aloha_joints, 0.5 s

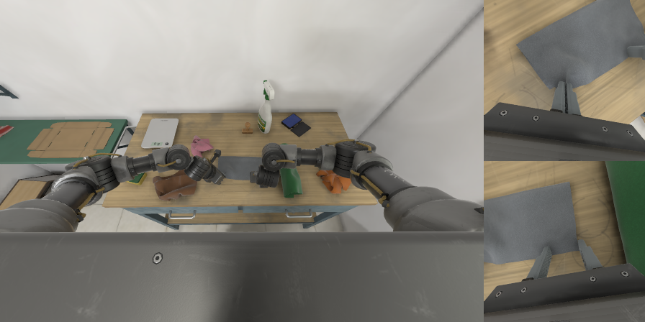R joints 55 16 -94 100 -76 -59 167, 451 -91 867, 41 0 -91, 1 -100 1, 52. L joints 48 31 -83 102 -47 -43 88, 465 96 867, 31 -31 -90, -71 -71 0, 2. Torso joints 894. Base. Head 0 59. Camera 117 0 1575, 52 0 -86, 0 -100 0
[0.830, 0.534, -1.447, 1.780, -0.815, -0.744, 1.542, 0.02, 0.958, 0.271, -1.636, 1.737, -1.330, -1.031, 2.921, 0.47, 0.894, 0.000, 0.000, 0.000, -0.001, 1.028]

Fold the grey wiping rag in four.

[0.829, 0.531, -1.449, 1.771, -0.812, -0.742, 1.537, 0.00, 0.954, 0.273, -1.635, 1.728, -1.313, -1.029, 2.905, 0.42, 0.894, 0.000, 0.000, 0.000, -0.001, 1.028]
